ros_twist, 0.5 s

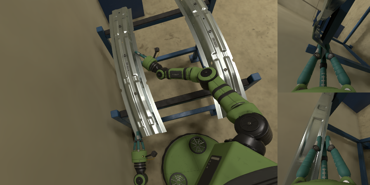R 735 -416 779, 97 -23 -10, -25 -83 -49, 13. L 459 9 781, 60 -80 -1, -66 -48 -57, 10. Camera 286 -8 1731, 29 -19 -94, -84 -53 -16

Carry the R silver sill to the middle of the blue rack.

right_twist: {linear: {x: -0.024, y: -0.021, z: 0.072}, angular: {x: 0.08, y: -0.01, z: -0.01}}
right_gripper: {position: 0.000}
left_twist: {linear: {x: -0.023, y: -0.024, z: 0.073}, angular: {x: 0.00, y: 0.00, z: 0.00}}
left_gripper: {position: 0.000}
